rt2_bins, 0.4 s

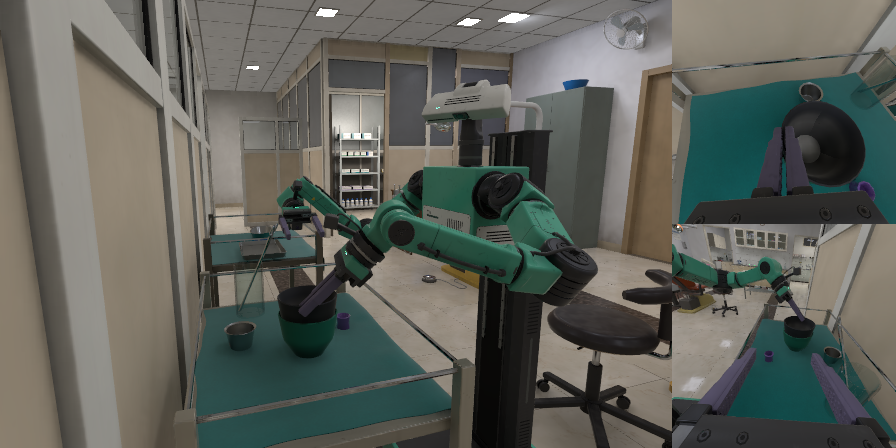R 496 -87 966, -1 95 -30, 100 1 0, 80. L 566 238 893, 65 -25 -71, -20 -97 16, 4. Camera 703 896 1164, -28 -94 -17, -96 29 -1

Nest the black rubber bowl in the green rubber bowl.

0 128 128 128 128 128 128 0 128 128 125 128 128 128 255
